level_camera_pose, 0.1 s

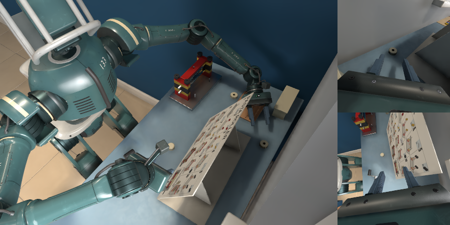R -68 672 314, 27 82 50, 84 5 -54, 50. L 316 897 606, 6 44 -89, -100 0 -7, 50. Base. Camera 950, -5 80 60, 100 7 0
R483668328527582550584505446050 L579724402506544411400500493050 B500500500

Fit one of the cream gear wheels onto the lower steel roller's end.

L580727397506544411400500493050
